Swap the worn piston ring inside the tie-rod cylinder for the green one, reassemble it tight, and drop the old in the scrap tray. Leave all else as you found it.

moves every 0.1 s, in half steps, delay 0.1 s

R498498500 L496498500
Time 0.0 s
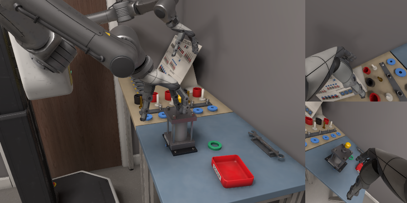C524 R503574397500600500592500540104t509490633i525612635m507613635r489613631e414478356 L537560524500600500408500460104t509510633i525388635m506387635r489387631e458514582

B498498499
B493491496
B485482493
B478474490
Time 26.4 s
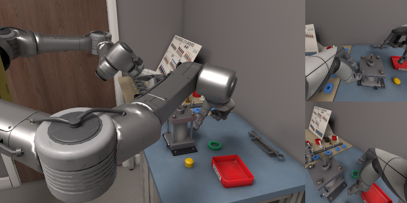C524 R539587410474591533578500563056t510501634i516599637m507547580r489543571e470546314 L507586436526590467422500438007t516466634i517433635m507453581r489456572e435544518

R472496533t502510500i500497499
R483506519t502511500i500493500
Rt502510500i500490500
Rt502510500i500489500
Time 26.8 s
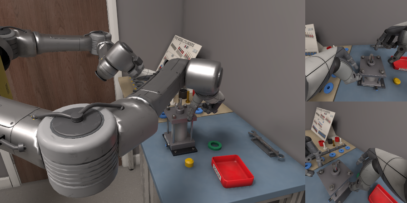C524 R534586416474591533578500563041t512513634i516594635m507547580r489543571e470546315 L507586436526590466422500438007t516466634i517433635m507453581r489456572e435544518

Rt502509500i500489500
Rt501508500i500489500
Rt501507500i500489500
Rt501506500i500488500
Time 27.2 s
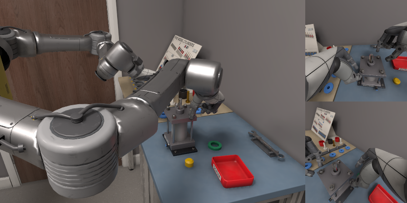C524 R534586416474591533578500563024t514524634i516580635m507547580r489543571e470546315 L507586436526590467422500438007t516466634i517433635m507453581r489456572e435544518

Rt501508500i500489500
Rt501504500i500495500
Rt500503500i500496500
Ri500499500
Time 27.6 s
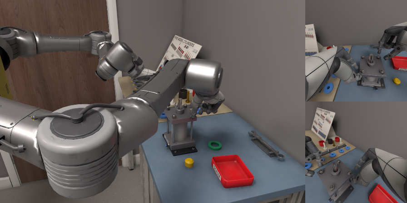C524 R534586416474591533578500563011t515531634i517569636m507547580r489543571e470546315 L507586436526590467422500438007t516466634i517433635m507453581r489456572e435544518

R492498498t500504499i501493498m500500499 L502500504
R482500491t500501500i500499500m500501500 L514500509
R474500491t500502500i500497500m500501500 L522500507
R472498509t500506499i500495499m500500498r500500498 L521500489
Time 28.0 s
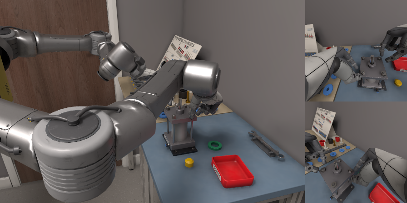C524 R532586415474591533578500563007t516533634i517566635m507547580r489543571e470546313 L510586437526591467422500438007t516466634i517433635m507453581r489456572e435545518

R473498525t500501500i499501500m500499500r500500501 L521498475
R470500536i500501500r500500501 L524498469
R474506541m500500501 L514498469t502492498e520498465
R508510542 L482500467t502490498e515500473
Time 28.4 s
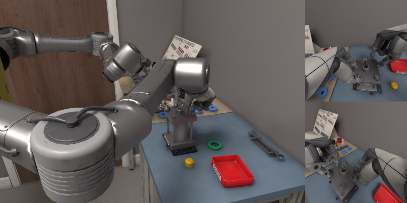C524 R527585419475591533578499562007t516535634i516568636m507547580r489543571e469546313 L514586432526591466421500438014t515473636i517433635m507453581r489456572e438545513

R536502532 L463502472t501496499e507504486
R532498504 L462498500t500500501
R523496479 L467498522t500502500
R526498467 L471498529t500501500
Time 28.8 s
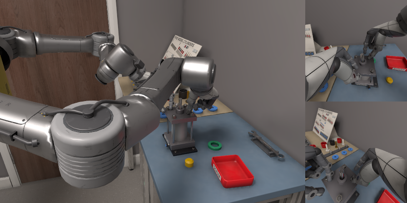C524 R532586424473590533578500563012t515530635i517568636m507547580r489543572e472547320 L508586429527590466421500438007t516466634i517432636m507453581r489456572e439545511

R522500461t501507499 L482508539i499501500
R486500465t502509499 L512510545500498504500i499506499
R461498472t501503500 L534510536i499503499
R462496496t500500501 L532498502i499501499e507494490
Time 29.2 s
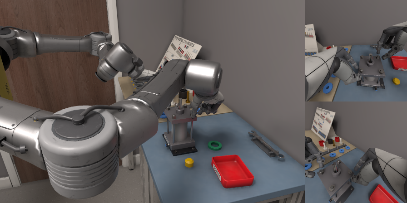C524 R533587416474591533578500563007t516535634i517568636m507547580r489543572e470547315 L509587437527590467422500438007t516466634i517432636m507453580r489456572e435545517

R467498520t500498500 L523496477i499500500
R470500534e507498516 L524496469
R478502539i501493499 L516498469t502492499
R510500540i501490498 L484500467t502490499
